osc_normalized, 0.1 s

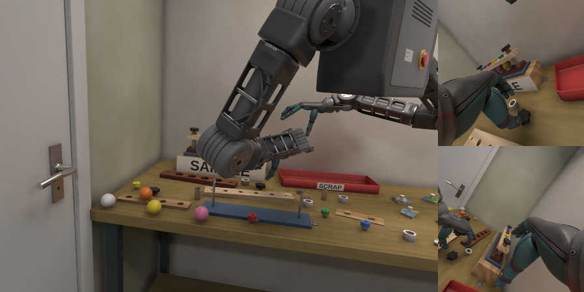R 355 -263 1098, 38 32 -87, 67 55 50, 96, tips 15 -12 123, 21 106 124, 4 106 125, -13 107 122. L 355 -79 935, 32 -9 -94, -92 22 -34, 50, tips 15 -15 124, 23 -79 126, 6 -79 125, -10 -40 66. Base. Camera -300 793 1263, 70 -68 -22, -68 -73 6

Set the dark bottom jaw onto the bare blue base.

[0.000, 0.000, 0.000, 0.000, 0.000, 0.000, -1.00, 0.000, 0.000, 0.000, 0.000, 0.000, 0.000, 0.000, 0.000, 0.000, 0.000, 0.000, 0.000, 0.000, 0.000, 0.000, 0.000, 0.000, 0.000, -0.18, 0.000, 0.031, 0.006, -0.003, -0.037, 0.006, 0.000, -0.020, 0.005, 0.000, 0.003, 0.041, 0.000, 0.000, 0.000]
